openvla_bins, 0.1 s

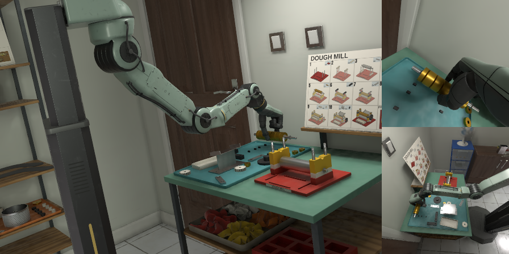R 372 38 1899, 16 97 20, 78 -25 57, 22, tips 20 28 148, 20 84 149, 8 54 76, -13 51 67. Base. Camera 1300, -16 -97 -20

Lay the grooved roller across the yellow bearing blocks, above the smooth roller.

128 125 110 128 129 128 15 128 128 128 128 128 128 128 128 128 128 128 128 128 128 128
